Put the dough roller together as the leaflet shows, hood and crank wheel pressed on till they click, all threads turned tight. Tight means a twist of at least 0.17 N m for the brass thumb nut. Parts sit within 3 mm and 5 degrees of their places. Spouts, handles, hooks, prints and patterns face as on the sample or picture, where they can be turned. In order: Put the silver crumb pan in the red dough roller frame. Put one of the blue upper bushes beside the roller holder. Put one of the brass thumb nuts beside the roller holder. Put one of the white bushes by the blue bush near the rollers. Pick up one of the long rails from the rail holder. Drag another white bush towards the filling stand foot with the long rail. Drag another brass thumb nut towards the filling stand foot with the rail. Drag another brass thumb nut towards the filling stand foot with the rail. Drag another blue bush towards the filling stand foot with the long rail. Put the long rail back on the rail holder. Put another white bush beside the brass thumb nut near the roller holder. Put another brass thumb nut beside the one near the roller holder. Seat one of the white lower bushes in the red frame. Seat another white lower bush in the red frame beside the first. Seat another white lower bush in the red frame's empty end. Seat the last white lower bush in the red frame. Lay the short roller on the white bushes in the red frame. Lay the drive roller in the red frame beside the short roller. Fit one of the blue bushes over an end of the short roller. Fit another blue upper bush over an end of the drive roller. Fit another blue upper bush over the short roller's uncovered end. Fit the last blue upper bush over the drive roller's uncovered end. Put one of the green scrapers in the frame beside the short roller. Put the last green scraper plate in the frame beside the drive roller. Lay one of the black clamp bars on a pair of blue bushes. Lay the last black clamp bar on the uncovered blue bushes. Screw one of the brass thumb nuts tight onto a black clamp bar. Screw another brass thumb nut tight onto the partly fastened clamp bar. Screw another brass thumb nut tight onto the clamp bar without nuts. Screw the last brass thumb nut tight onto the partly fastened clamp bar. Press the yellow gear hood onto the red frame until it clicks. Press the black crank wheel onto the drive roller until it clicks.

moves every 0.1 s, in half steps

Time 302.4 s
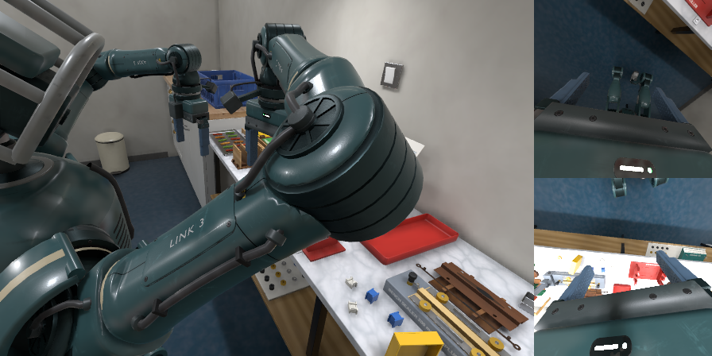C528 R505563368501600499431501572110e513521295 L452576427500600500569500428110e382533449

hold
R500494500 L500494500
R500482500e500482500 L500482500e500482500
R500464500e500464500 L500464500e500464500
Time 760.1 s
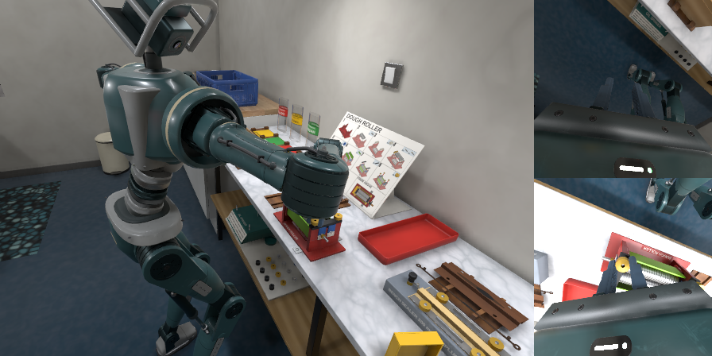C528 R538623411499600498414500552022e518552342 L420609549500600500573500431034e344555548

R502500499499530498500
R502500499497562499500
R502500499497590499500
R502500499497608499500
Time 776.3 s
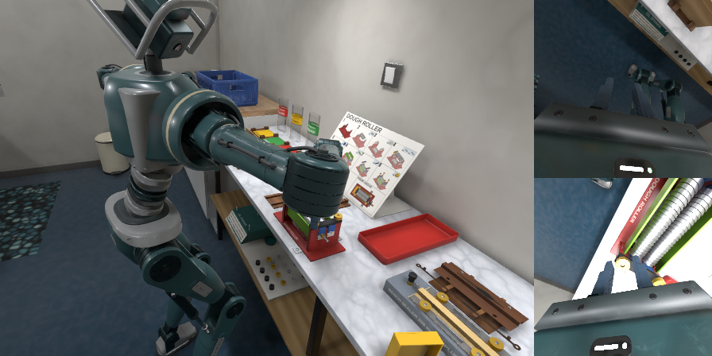C528 R538623411499600498527503596033e519552342 L420609549500600500573500431034e345556548

R500500500500458500500
hold
hold
hold
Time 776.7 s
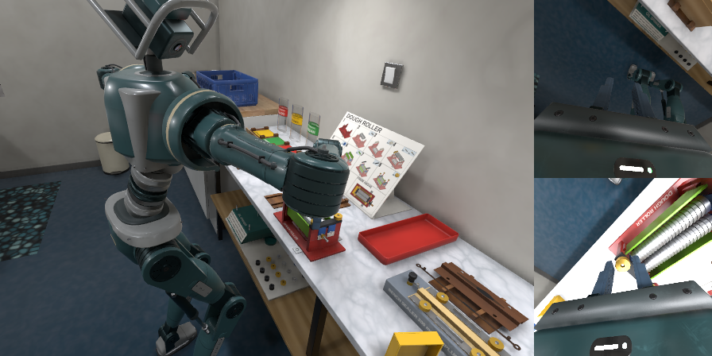C528 R538623411499600497509503600029e519552342 L420609549500600500572500431034e345556548

hold
hold
hold
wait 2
R500500500500526500500
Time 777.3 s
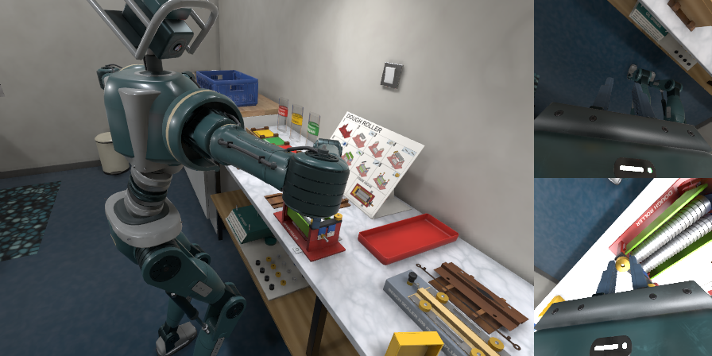C528 R538623411499600497509503600023e519552342 L420609548500600500573500431034e345556548

R500500500500556500500
R500500500500586500500
R500500500499602498500
R500500500499610498500
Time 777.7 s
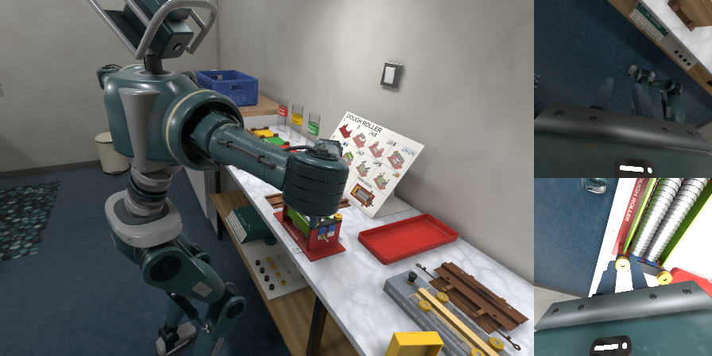C528 R538623411499600498560502580023e518551342 L420609548500600500572500431034e345556548

R500500500499612498500
R500500500499612498500
R500500500497612499500
R501500502497612499500
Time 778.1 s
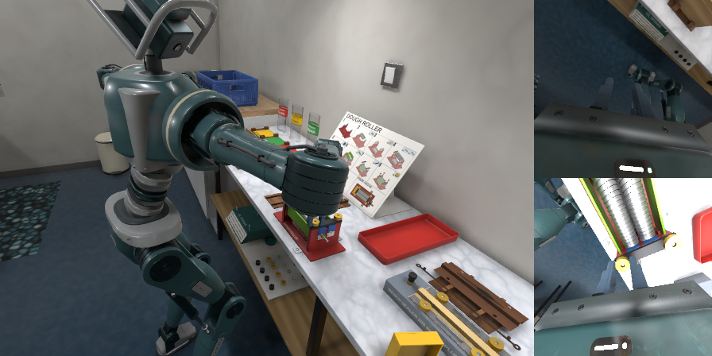C528 R538624411499600498599501512023e518551342 L420609548500600500573500431034e345556548

R501500502499612498500
R501500502499612498500
R501500502499612498500
R503500501499612498500
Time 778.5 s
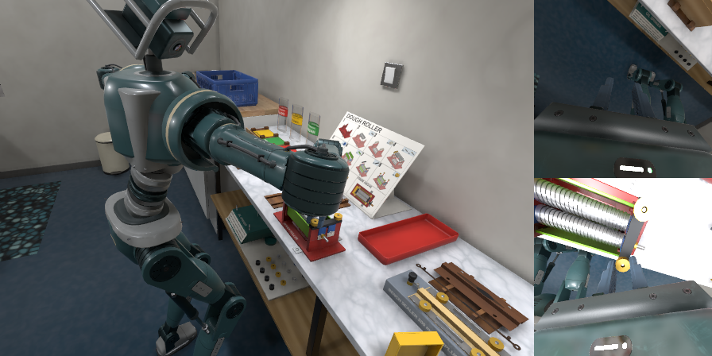C528 R538624411499600498577500436023e518551342 L420609548500600500572500431034e345556548

R503500501497612499500
R503500501497614499500
R503500501496614497500
R503500501496612497500
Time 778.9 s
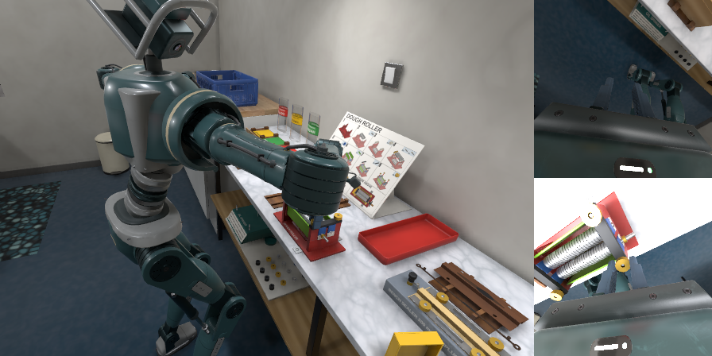C528 R538624411499600498506498400023e518551342 L420609548500600500573500431034e345556548

R503500501497612499500e502508499
R502500499497612499500
R502500499497612499500
R502500499497612499500
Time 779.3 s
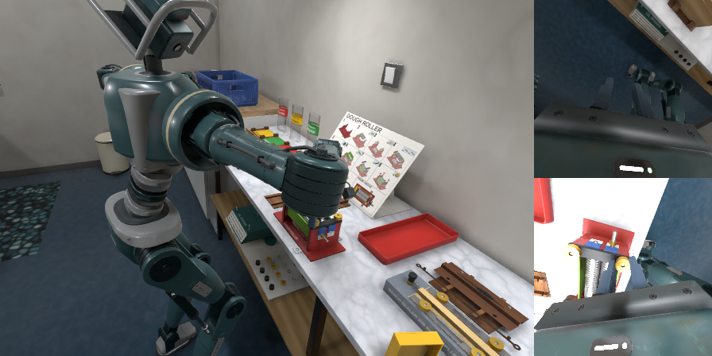C528 R538624411499600499432498427023e518551342 L420609549500600500573500431034e345556548

R502500499497610499500
R502500499497594499500
R502500499498574501510
R502500499498542501500
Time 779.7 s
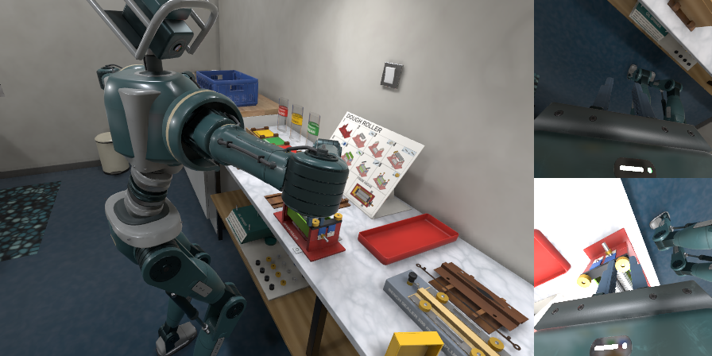C528 R538624411499600498401499486024e518551342 L420609549500600500573500431034e345556548

R502500499500516500500
R500500500500502500500
R498500501500496500500
R498500501500472500500
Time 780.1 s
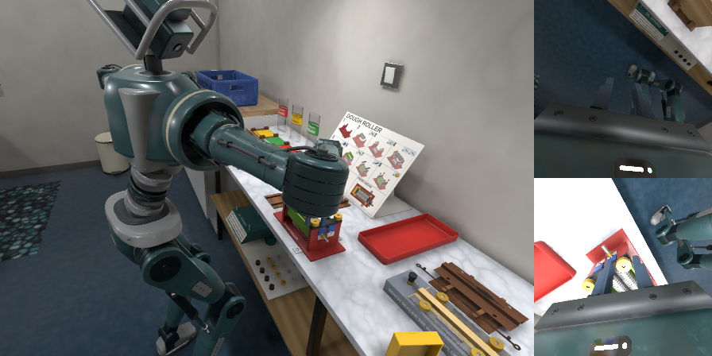C528 R538624411499600498400499492033e518552342 L420609548500600500573500431034e345556548

R500500500500446500500
R500500500501418502500
R500500500501400502500
R500500500503392501500
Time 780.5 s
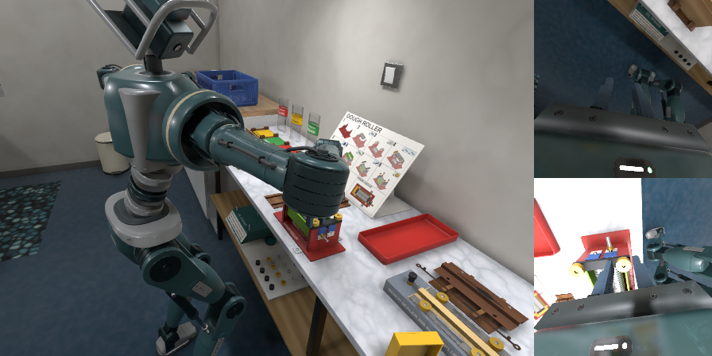C528 R538624411499600498419498442033e519552342 L420609548500600500572500431034e345556548

R500500500503390501500
R500500500502390499500
R500500500500390500500
R500500500501390502500
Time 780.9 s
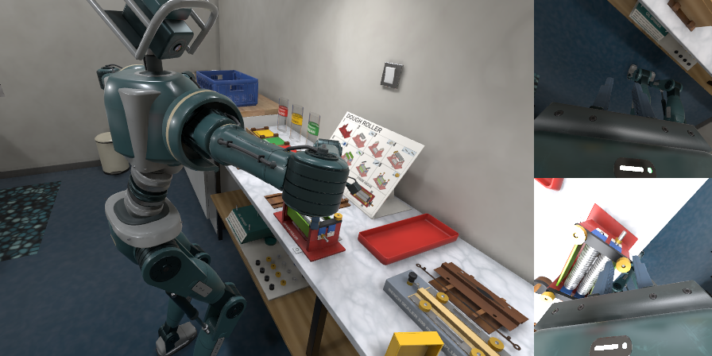C528 R538624411499600498484498401033e519551342 L420609548500600500573500431034e345556548

R500500500501390502500
R500500500503390501500
R500500500503390501500
R500500500503390501500
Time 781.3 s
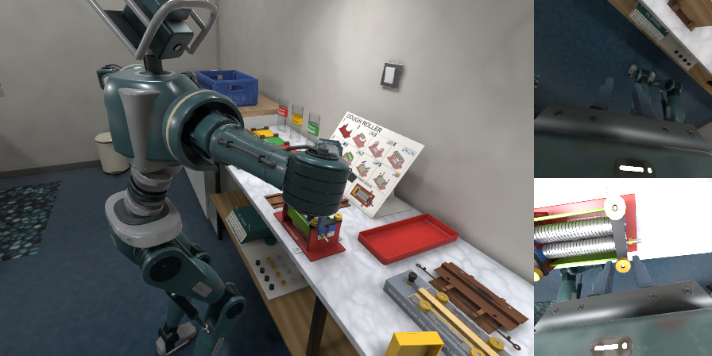C528 R538624411499600498560499420033e519551342 L420609548500600500573500431034e345556548

R500500500502390499500
R500500500502390499500e499506498 Le500498500
R500500500501390502500
R500500500501390502500
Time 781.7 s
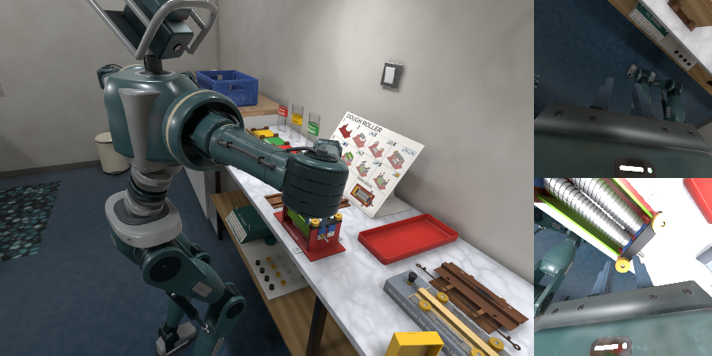C528 R538623411499600498599500487033e518552342 L420609548500600500573500431034e345556548

R499502498501390502500
R500500500503390501500
R500500500503394501500
R500500500502408499500
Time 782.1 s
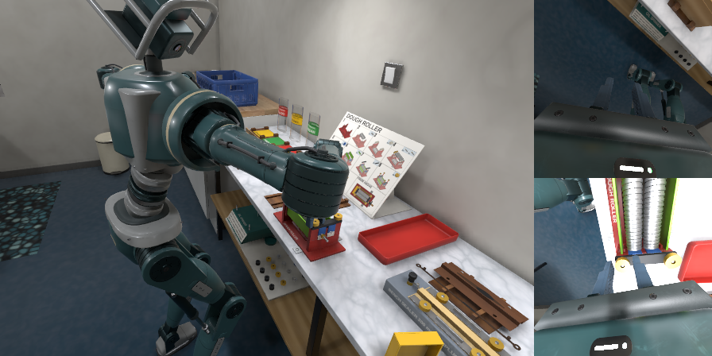C528 R538624411499600498579502561033e518552342 L420609548500600500573500431034e345556548

R500500500500428500467
R500500500500458500500
hold
hold
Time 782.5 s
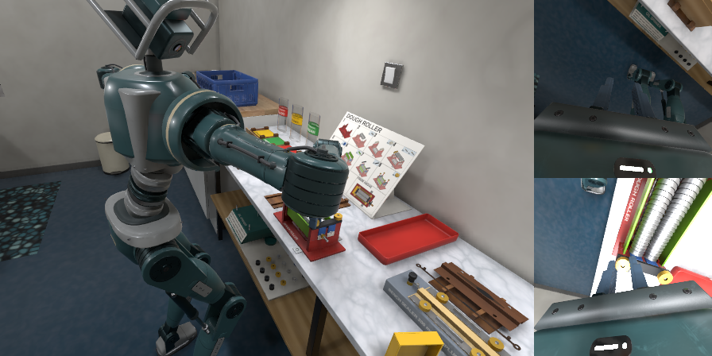C528 R538624411499600498554502584023e518551342 L420609548500600500572500431034e345556548

hold
hold
R500500500500528500500
R500500500500558500500
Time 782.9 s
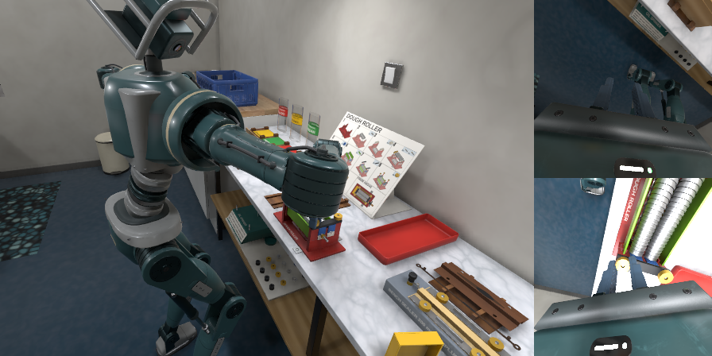C528 R538624411499600498560502580022e518551342 L420609548500600500573500431034e345556548

R500500500498586501500
R500500500497602499500
R500500500497610499500
R500500500497614499500
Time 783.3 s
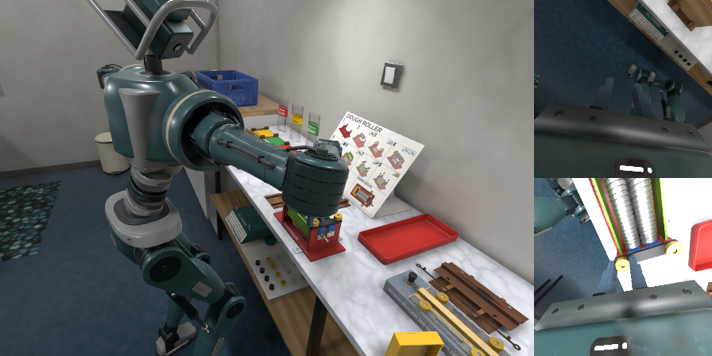C528 R538624411499600498597501523022e518551342 L420609548500600500573500431034e345556548

R500500500497614499500
R500500500497614499500
R502500499499614498500
R502500499499612498500
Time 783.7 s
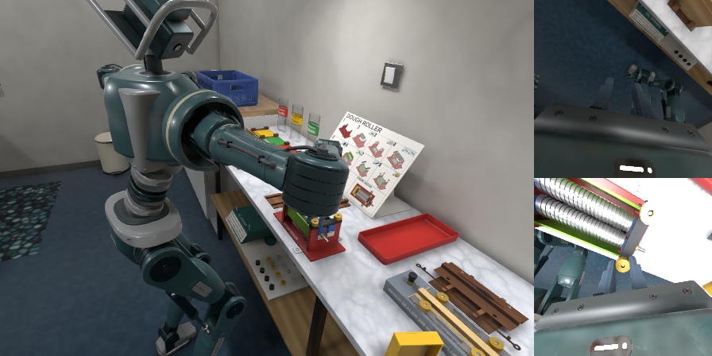C528 R538624411499600498583500444022e518551342 L420609549500600500573500431034e345556548

R502500499497614499500
R502500499497614499500
R502500499497614499500
R502500499497614499500
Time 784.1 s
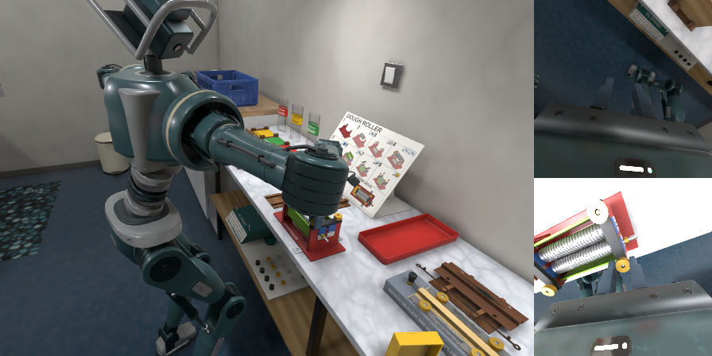C528 R538624411499600498518499402022e518551342 L420609549500600500573500431034e345556548

R502500499497600499500
R500500500497580499500
R500500500500546500500
R500500500500518500500
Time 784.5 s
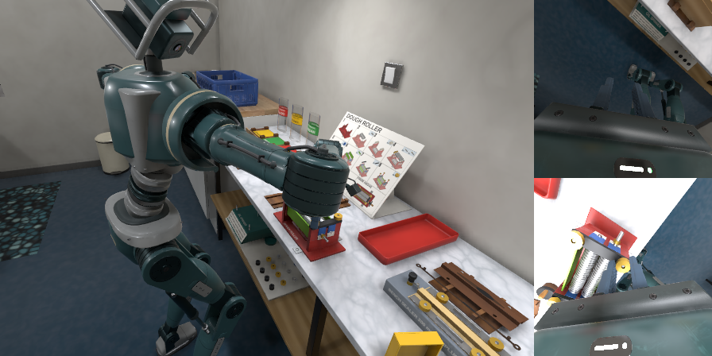C528 R538624411499600498464498407023e518551342 L420609548500600500572500431034e345556548

hold
hold
R498500501500514500500
R498500501500528500500
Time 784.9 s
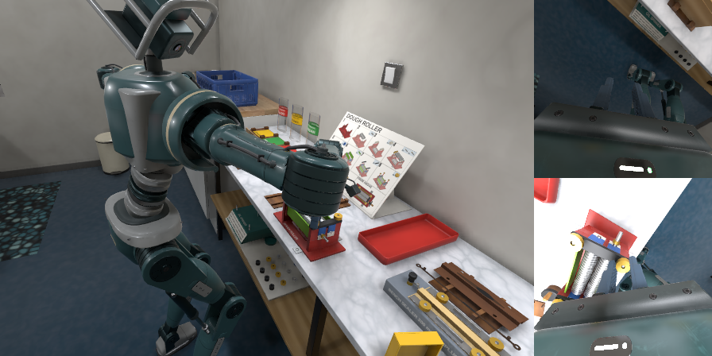C528 R538624411499600498458498409023e518551342 L420609548500600500572500431034e345556548

R500500500498534501500
R500500500498534501500
R500500500500524500500
hold
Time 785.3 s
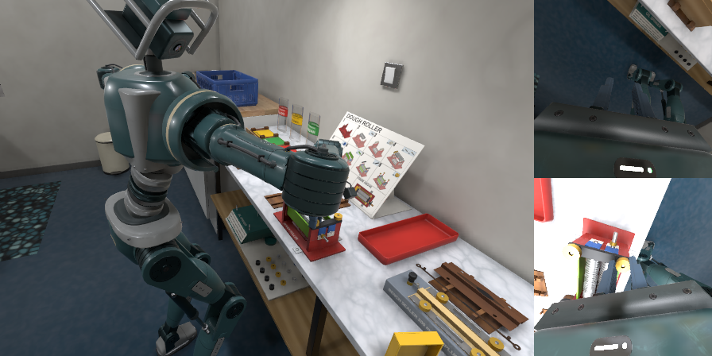C528 R538624411499600498442498419022e518551342 L420609548500600500573500431034e345556548

hold
R502500499500506500511
hold
hold
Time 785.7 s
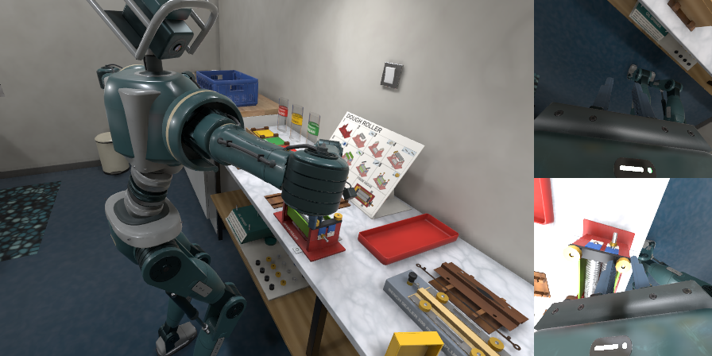C528 R538624411499600499440498420032e518551342 L420609549500600500573500431034e345556548

hold
R500498500
R498488501
R498476501
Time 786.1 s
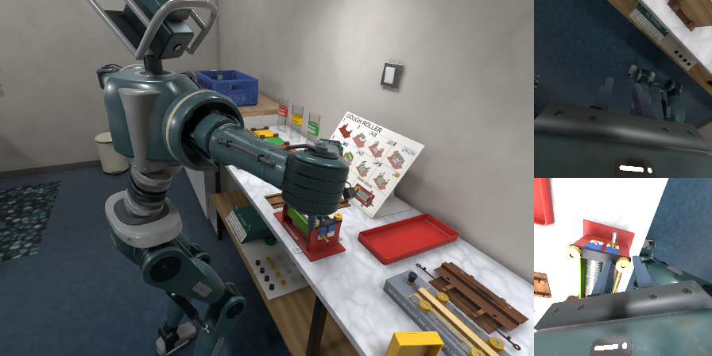C528 R538623411499600499439498421033e518550342 L420609549500600500573500431034e345556548

R499470498
R502472495498500501540
R511478481499506498540
R520488462500512500540
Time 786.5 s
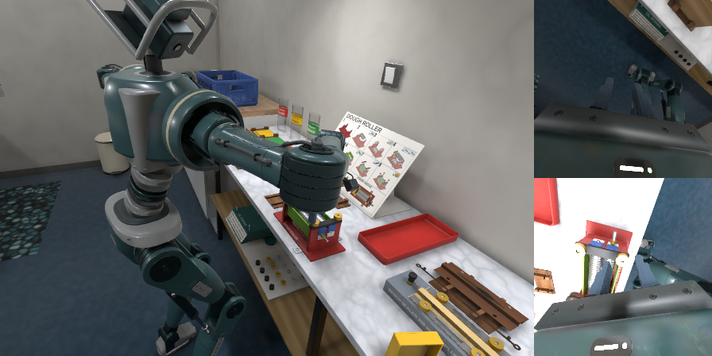C528 R539617410499600498438498422046e516548341 L420609549500600500573500431034e345556548

R533494434500520500540
R544498411500528500540
R554500393502534499538
R559500382501538497500e449456486
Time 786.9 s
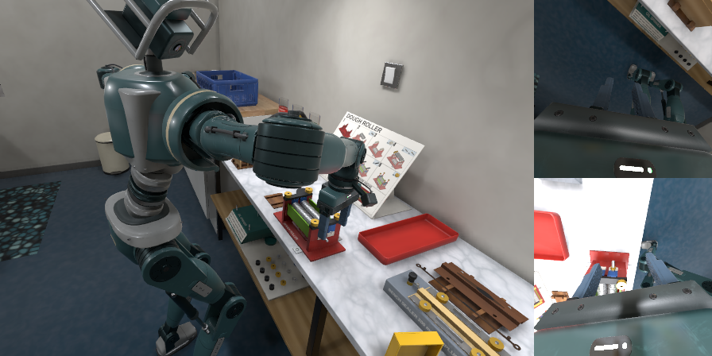C528 R547616392499600499424498435082e506535336 L420609549500600500572500431034e345556548

R564498377501540497500e459474488
R562500378500538500500e474486492
R562500378500538500500e487494495
R561500376499538498500e496502497
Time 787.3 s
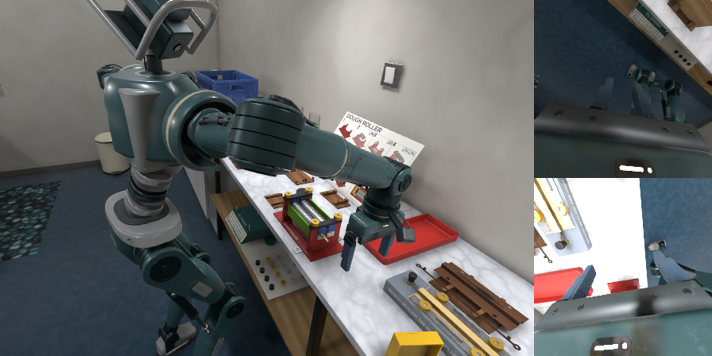C528 R560616366499600500409499459102e500532334 L420609549500600500573500431034e344556548

R560500379499538498500e506510499
R559502382499538498500e516520501
R554504393500534500500
R544506411500528500500
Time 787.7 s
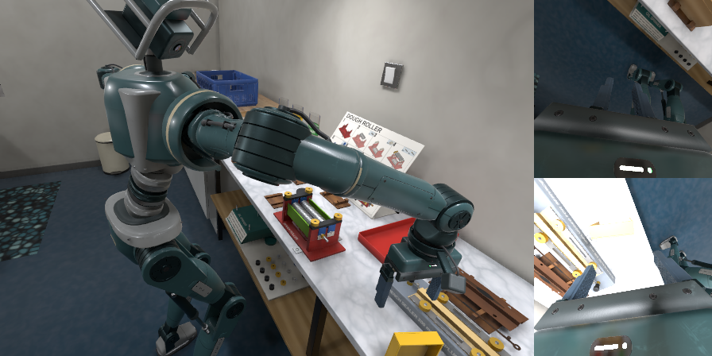C528 R572616341500600500401500485102e502535335 L420609548500600500573500431034e344556548

R530510437499520498500
R520516462499512498500
R510528484
R503538496
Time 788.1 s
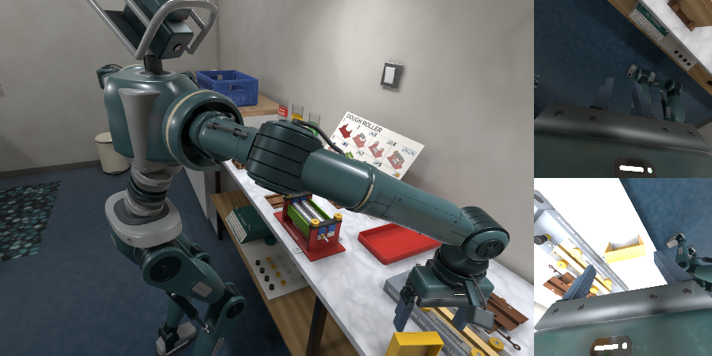C528 R577620332500600501400500495102e506539336 L420609549500600500573500431034e344556548

R500540500498500501500
R500532500
R500518500
hold
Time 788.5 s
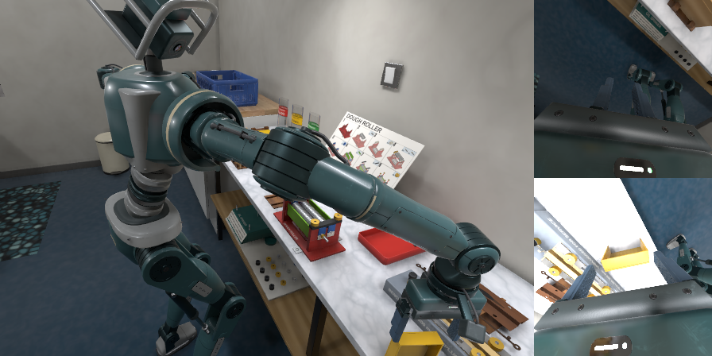C528 R577627332500600500400500495102e508541336 L420609549500600500573500431034e345556548

hold
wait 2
R498510501
R496520502
R496530502
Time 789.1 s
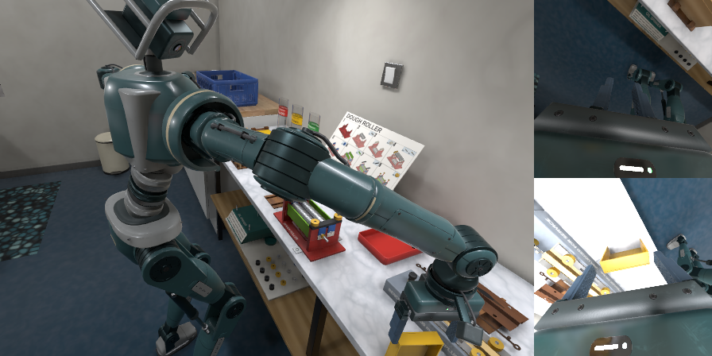C528 R577628332500600500400500495102e509542336 L420609549500600500572500431034e345556548

R496532500
R498530501
R500524500
R500512500
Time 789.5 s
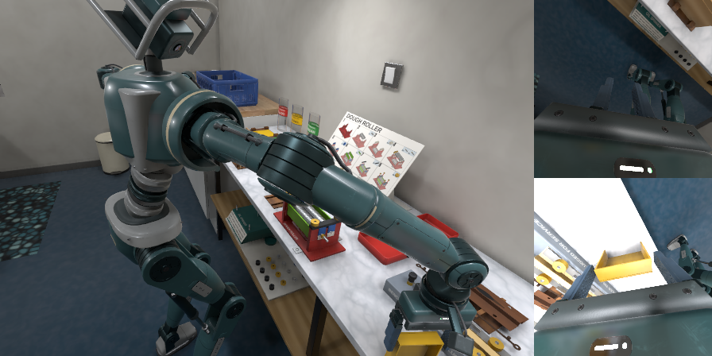C528 R576635332500600500400500495102e510544337 L420609548500600500572500431034e345556548

R500504500
hold
R500500500500500500460
R500500500500500500460
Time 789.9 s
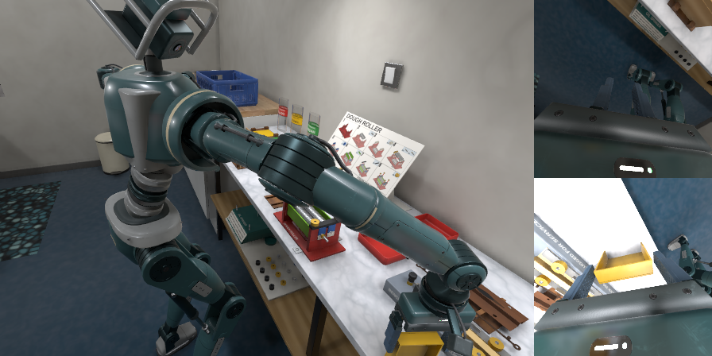C528 R576635332500600500400500495096e511544337 L420609549500600500573500431034e345556548

R500500500500500500460
R500500500500500500460
R500500500500500500490
R500500500500500500490
R500500500500500500490
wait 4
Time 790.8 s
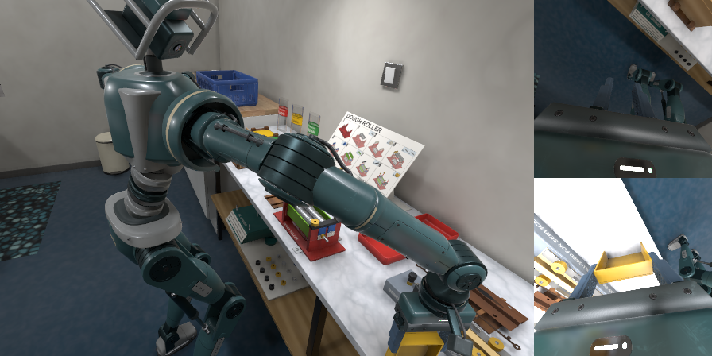C528 R576635332500600500400500495085e511544337 L420609549500600500573500431034e345556548

R500486500
R500472500
R500456500
R500442500
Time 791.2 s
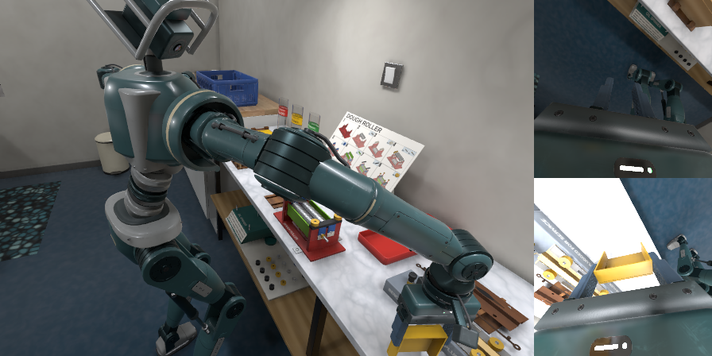C528 R576628332500600500400500495085e509542337 L420609549500600500573500431034e345556548

R500422500e473478490
R498404501500498500500
R493400514500488500500
R485408534500474500500
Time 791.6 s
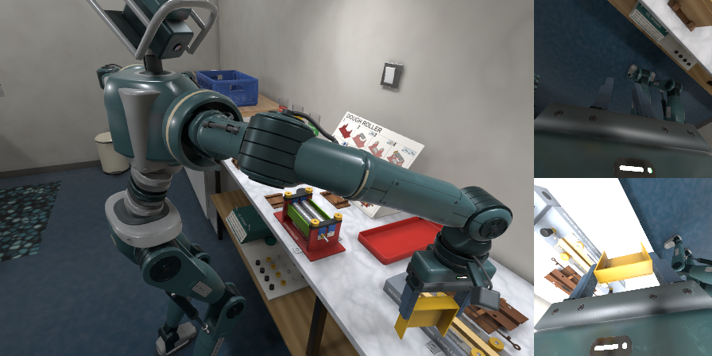C528 R575609334500600500401500489085e503536335 L420609548500600500573500431034e345556548

R477434559500454500500
R469462579500438500500
R466484591500430500500
R464494592500428500500e486502493
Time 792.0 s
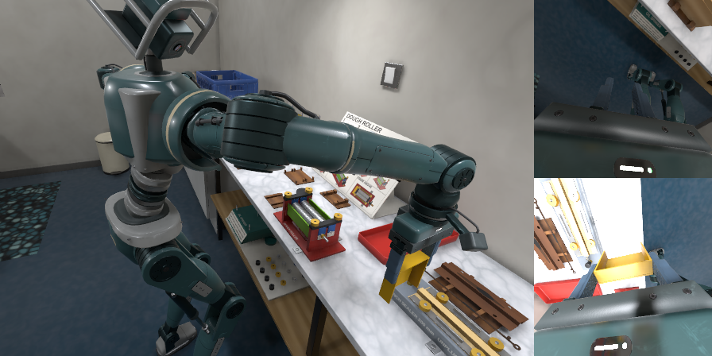C528 R569601351501600499415500447085e498530334 L420609549500600500573500431034e345556548

R464500592501428502500e493506494
R464502592503428501500e499506498
R465500594502428499500e504506500
R465500594500428500500
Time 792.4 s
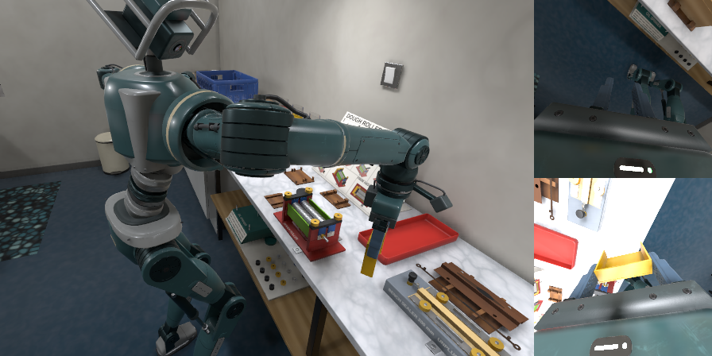C528 R562601370501600500454500411085e497532333 L420609549500600500572500431034e345556548

R464500592500428500500
R464502592500428500500
R463500590502430499500
R464500592501428502500
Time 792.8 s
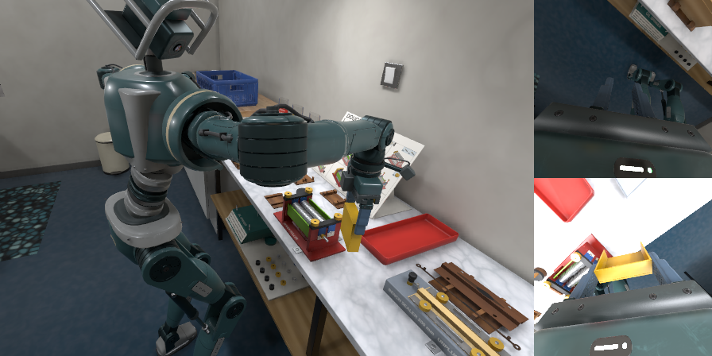C528 R554602390501600500505500400085e502535335 L420609549500600500572500431034e345556548

R464500592501428502500
R464500592500428500500
R463500590502428499500
R464500592502428499500
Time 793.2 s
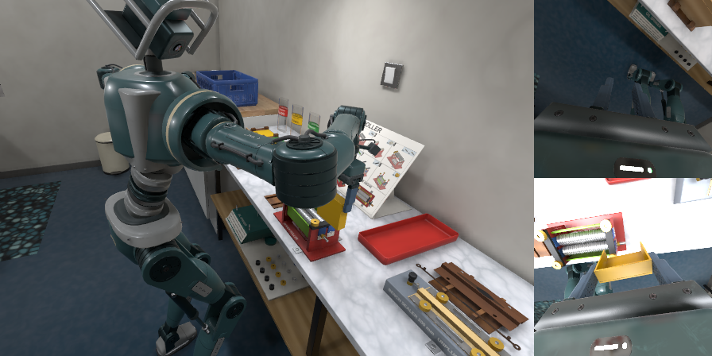C528 R546602409500600500556500417085e514546339 L420609548500600500573500431034e345556548

R466500591500428500500
R466500591500428500500
R464500592500428500500e570586584
R464500592500428500500e564570598
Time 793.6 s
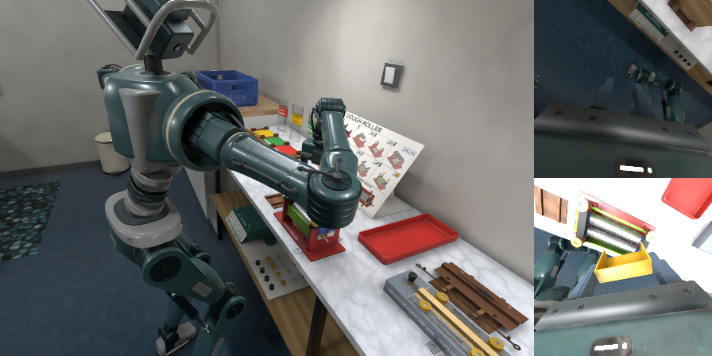C528 R539602428500600500590500456085e530565354 L420609548500600500573500431034e345556548

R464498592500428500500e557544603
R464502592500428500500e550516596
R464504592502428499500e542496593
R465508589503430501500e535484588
